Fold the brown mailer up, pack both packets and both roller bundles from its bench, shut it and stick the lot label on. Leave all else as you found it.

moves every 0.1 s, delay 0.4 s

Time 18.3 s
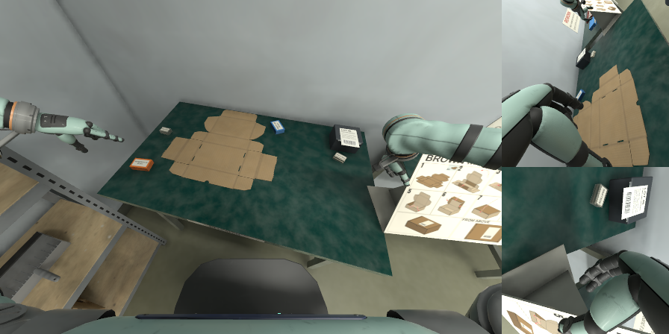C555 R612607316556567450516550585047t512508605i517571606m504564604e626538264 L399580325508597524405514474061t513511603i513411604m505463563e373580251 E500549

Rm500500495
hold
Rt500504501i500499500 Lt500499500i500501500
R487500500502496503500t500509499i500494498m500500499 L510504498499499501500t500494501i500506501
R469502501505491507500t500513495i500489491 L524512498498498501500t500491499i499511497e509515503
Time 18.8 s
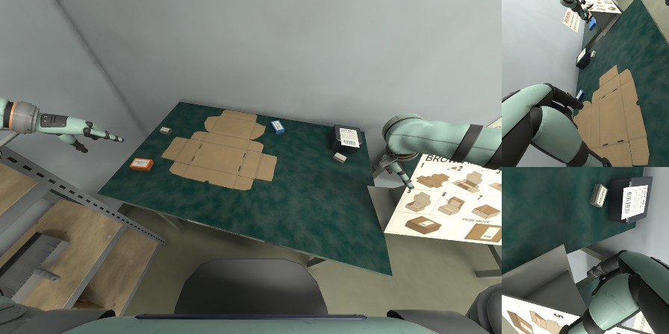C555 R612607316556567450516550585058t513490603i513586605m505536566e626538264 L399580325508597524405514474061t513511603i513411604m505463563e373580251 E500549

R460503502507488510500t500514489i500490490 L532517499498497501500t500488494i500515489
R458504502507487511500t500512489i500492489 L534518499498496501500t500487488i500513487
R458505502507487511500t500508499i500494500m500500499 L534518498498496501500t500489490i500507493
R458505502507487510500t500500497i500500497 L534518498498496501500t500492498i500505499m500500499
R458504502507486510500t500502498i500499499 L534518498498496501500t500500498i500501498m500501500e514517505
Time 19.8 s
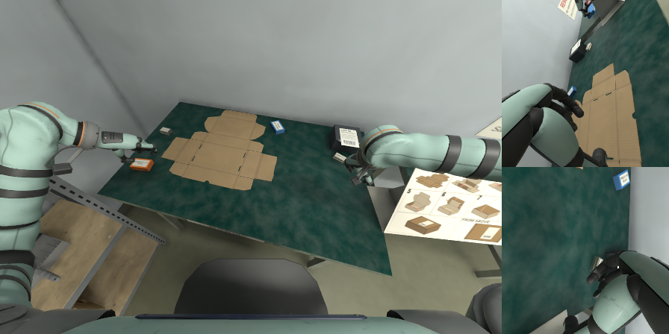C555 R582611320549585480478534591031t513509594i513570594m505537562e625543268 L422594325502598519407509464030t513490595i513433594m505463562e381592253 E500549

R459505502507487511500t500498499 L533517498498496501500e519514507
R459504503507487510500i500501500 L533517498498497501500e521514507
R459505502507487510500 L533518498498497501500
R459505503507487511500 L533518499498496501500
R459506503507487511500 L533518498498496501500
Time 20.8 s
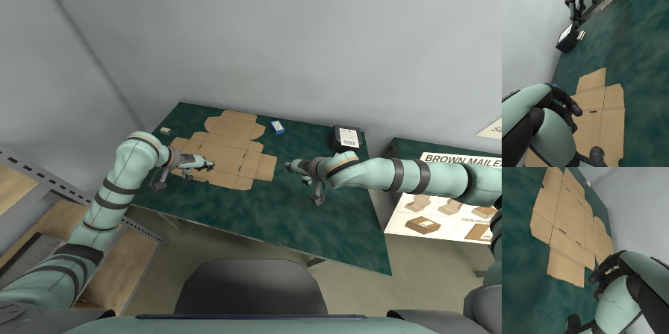C555 R535618324512597519430494571030t513510591i513569591m505537562e616563278 L458616324496600509413501450030t513489591i513431592m505463562e401607259 E500549

R500499499
R500504499e500510498 L500503500e483491507
R500512499e500527496 L500511500499500500500e463481515
R500519500499500500500e500539495 L499519499e458479519
R500521500e500542495 L499522499e463481519
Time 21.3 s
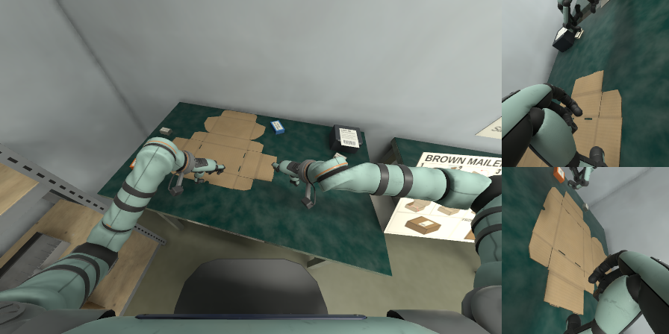C554 R527619325503597525425486565030t513510591i513569591m505537562e614568279 L465619324496600508414500449030t513489591i513431592m505463562e406610260 E500549

R500519500e500539496 L499519500e471483518
R500512499501500500500e500533498 L499512499e477483518
Re500522498 L500502498501500499500e483479515
R500498498501500500500 Le492484508
hold
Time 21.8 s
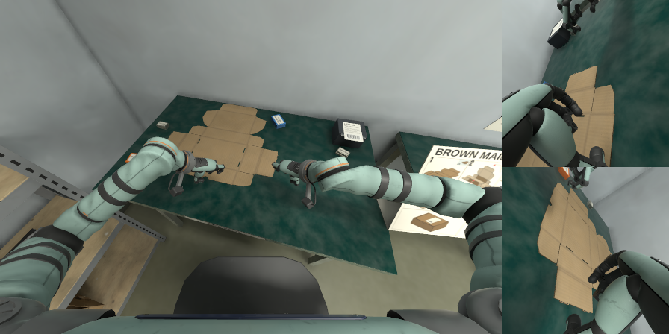C556 R527620322503597523425487565030t513510591i513569591m505537562e614575274 L465620321495600507414499449030t513489591i513431592m505463562e391595264 E500549

hold
hold
hold
Le508518495
Le518538487
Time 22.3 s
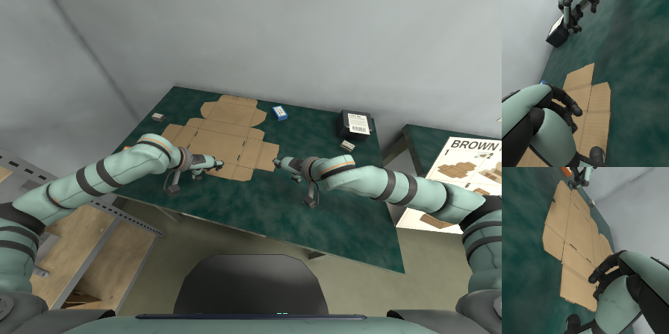C557 R527617319503597525425486565030t513510591i513569591m505537562e614578270 L465617318496600508414500449030t513489591i513431592m505463562e383581266 E500549

Le527546484
Le533545484
Le539543484
Le545539485
Le549535486
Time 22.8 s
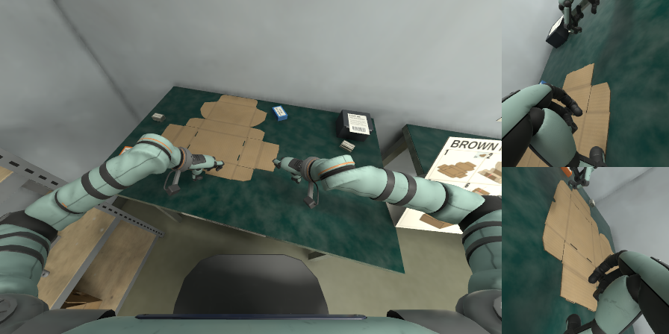C557 R527617319503597524425486565030t513510591i513569591m505537562e614578270 L465617318496600508414501449030t513490591i513431592m505463562e387589263 E500549

Le554530488
Le558525490
Le558518492
R500499499 Le539509496
hold
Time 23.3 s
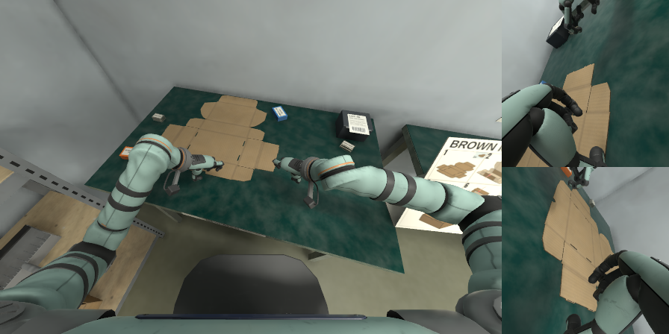C557 R527617319503597525425486565030t513510591i513569591m505537562e614579270 L464617318497600507414501449030t513490591i513431592m505463562e408611255 E500549

hold
hold
B502506497
B505517491
B510530484
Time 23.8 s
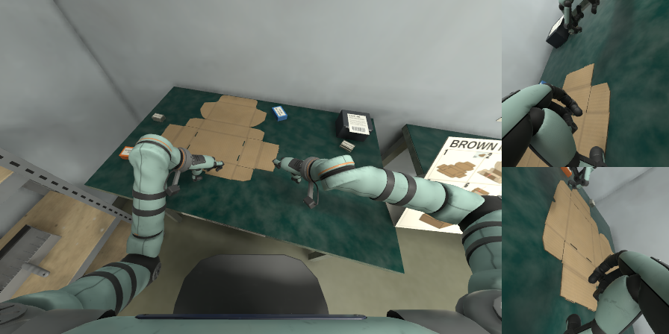C557 R527617319503597525425486565030t513510591i513569591m505537562e613579270 L464617318496600508414501449030t513490591i513431592m505463562e430619251 E500549

B514541479
B517550475
B519555472
B519555471
B518552473
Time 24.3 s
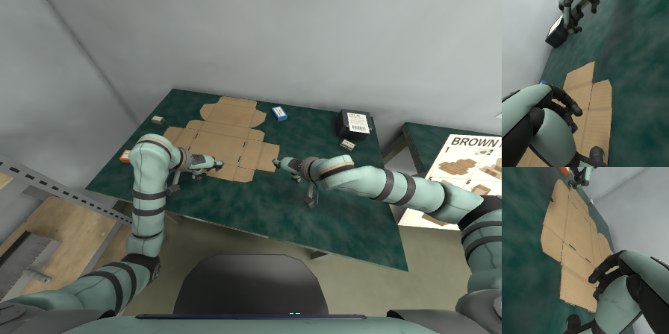C557 R526617320503597525425485565030t513510591i513569591m505537562e610579271 L463617318495600508414500449030t513490591i513431592m505463562e427619252 E500549

B515545477
B512535482
B507522488
B503509495
hold
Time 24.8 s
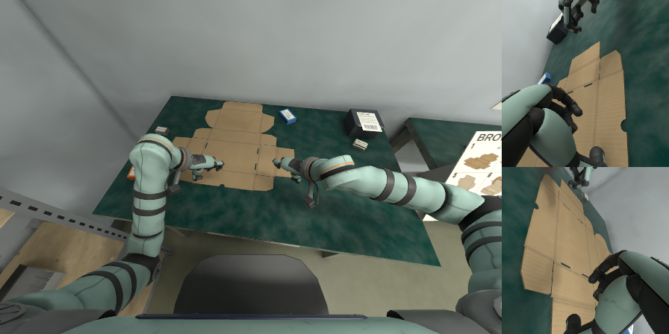C557 R528617319503597524425486565030t513510591i513569591m505537562e614579270 L465617318496600508414501449030t513490591i513431592m505463562e431619251 E500549

hold
hold
hold
hold
hold
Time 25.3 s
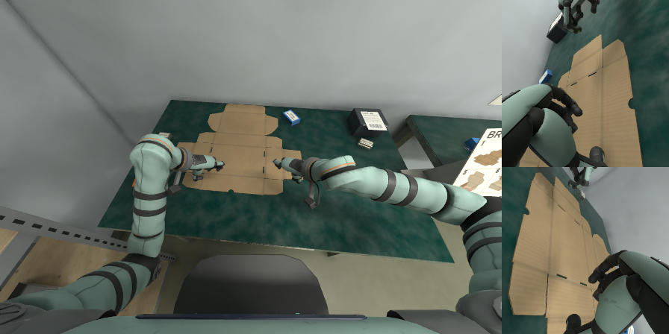C557 R528617319503597525425486565030t513510591i513569591m505537562e615578269 L465617317496600508414501449030t513490591i513431592m505463562e431619251 E500549

hold
hold
R500509502 L500509502e496501497
R499519506 L499520506e492501494
R498522507 L498524507e489500493
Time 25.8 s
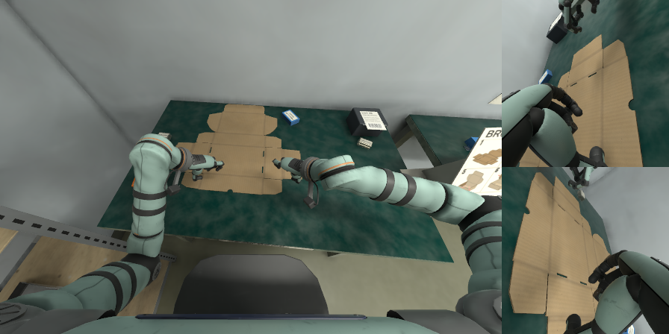C557 R527617319503597524425486565030t513510591i513569591m505537562e614579270 L465617318496600508414501449030t513490591i513431592m505463562e430619251 E500549

R498521506 L498524507e489500494
R499522506 L498524507e494501495
R499520506 L499522506e495500496
R500512503 L500513503e496499498
R500503500 L499503500500500501500
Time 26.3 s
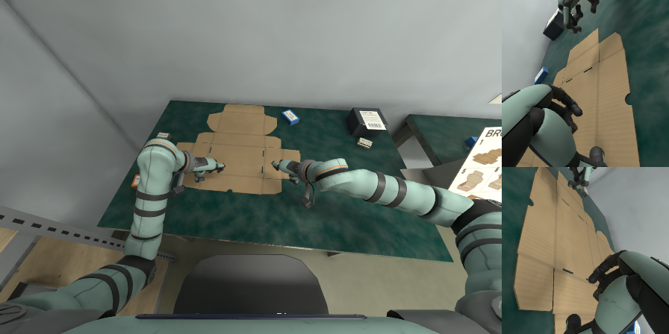C557 R527625322503597524425486565030t513510591i513569591m505537562e611583269 L464626320496600507414500449030t513490591i513431592m505463562e426619248 E500549

hold
L500498499
hold
hold
R499498500
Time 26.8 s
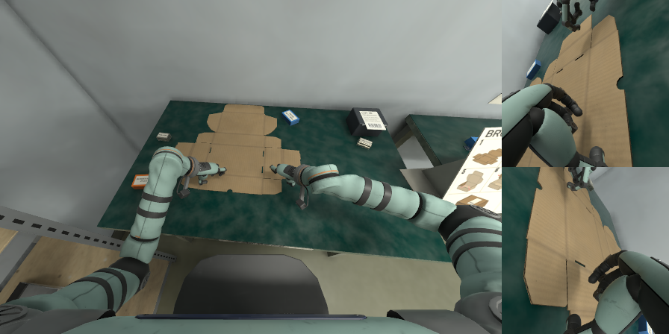C557 R527633324503597524425486565030t513510591i513569591m505537562e610586268 L464634323495600507414500449030t513490591i513431592m505463562e424619247 E500549

L499498500
hold
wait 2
R499505499 L500505499
R498511500 L500510499
R498511500 L500510500
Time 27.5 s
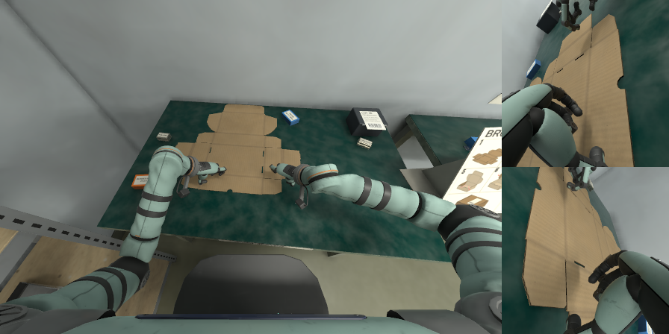C557 R526633324503597525425486565030t513510591i513569591m505537562e610586268 L464634323495600507414499449030t513490591i513431592m505463562e424619247 E500549

R499508499 L500508500
R500506499 L500506499
R500503499 L500503499
L500501499
hold
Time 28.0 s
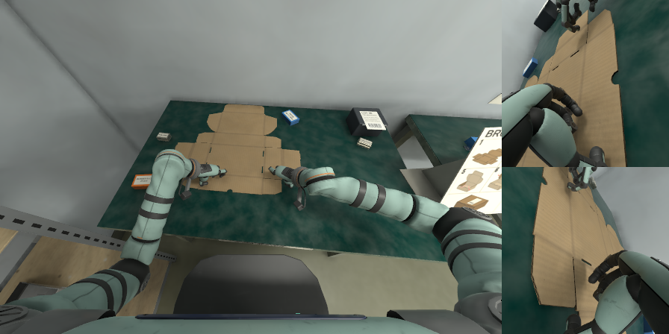C557 R526637324503597525425486565030t513510591i513569591m505537562e608589268 L464638323495600507414499449030t513490591i513431592m505463562e424620246 E500549

R499499499
hold
hold
hold
R500499499
R500500499
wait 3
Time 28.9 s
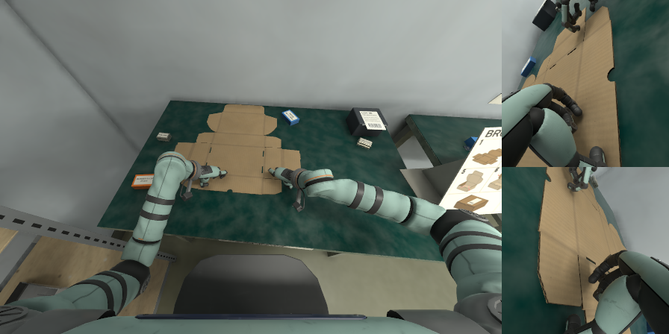C557 R526639324503597525425486565030t513510591i513569591m505537562e608590267 L464640323495600507414500449030t513490591i513432591m505463562e425620245 E500549

R500500500
R500501500
hold
hold
R495500500 L499501500
R490500500 L499503500
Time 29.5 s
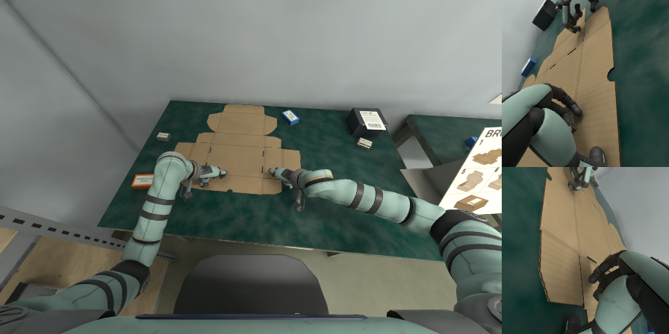C557 R526639325503597525425486565030t513510591i513569591m505537562e608590267 L464640323495600507414500449030t513490591i513431591m505463562e425620245 E500549

R489500500
R491500501 L499503499500500500500
R494500501 Lt500501500i500499501
R496499500
R497496500t503502500
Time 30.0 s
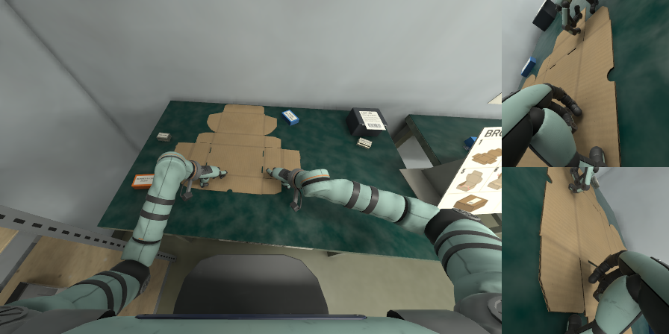C557 R523640325503597524425486565030t512510591i513569591m505537562e606591268 L464640324495600508414500449030t513490591i513432591m505463562e424620246 E500549

R497491500t504502500
R497488500t504503499 Li499498502
R496487500t504503499
R495486500
R493484500t504503498
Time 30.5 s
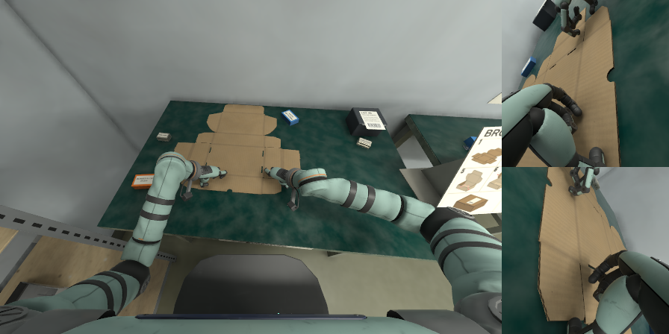C557 R522639325503597524425486564032t511508591i513569591m505537562e604592269 L464640324495600508414500448030t513490591i513432591m505463562e424620245 E500549

R491482501t504503498
R488481501 Li499497502
R485482501t504503499
R483485502t504502499 Lt501500500
R481491502 Li499496502
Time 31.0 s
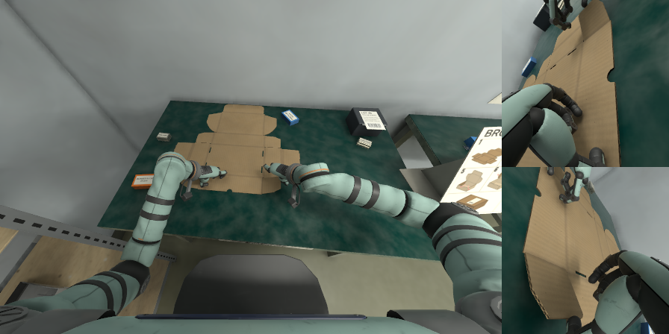C557 R521632325503597525425486564030t512509591i513569591m505537562e605589271 L464640324495600508414500448030t512490591i513432591m505463562e424620245 E500549

R478498502
R474504502t502500499
R473504503t501499500
R474504502t500498500
R476507501t499498500 Li499496502
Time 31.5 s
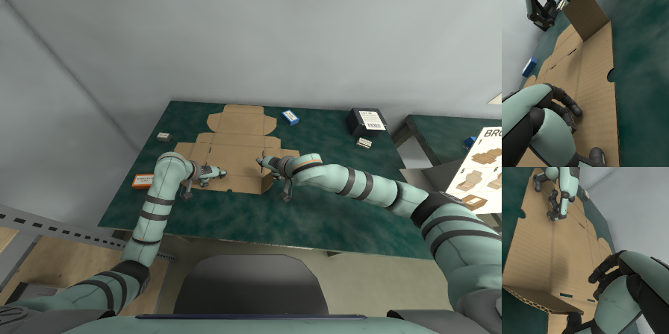C557 R512625326503597524425487564027t515512590i513569591m505537562e598590278 L464640324496600508414501448030t513490591i513432591m505463562e424620246 E500549

R478510501
R481512501t498499500e482506503
R486514501t498499500e487506501
R491515500e491507498
R496514500t499499500e495506497 Li499495501
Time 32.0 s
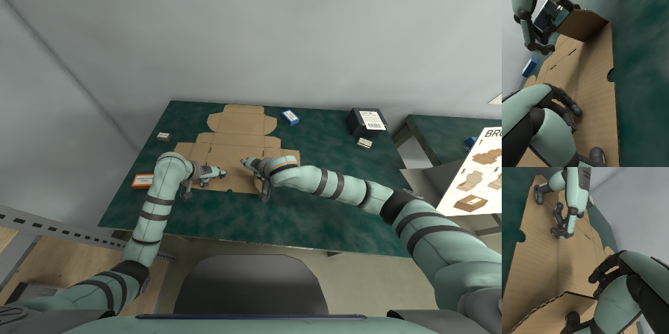C557 R499629327503597524425486565029t515511590i513569591m505537562e588594281 L464640324496600508414501449030t513490591i513432591m505463562e425620245 E500549

R499512500e498504497
R500508499
R501504500 L500501500i499495502
L498490501500500500500
R501504501 L494479503501500500500i499496502e496497507
